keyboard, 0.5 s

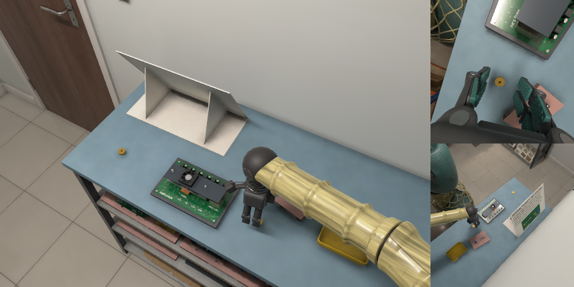R 88 930 473, 0 100 0, 35 0 94, 58. Base. Camera 997, -2 79 61, 100 3 0

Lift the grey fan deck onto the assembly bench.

> a84 r29 w47 e50 x1
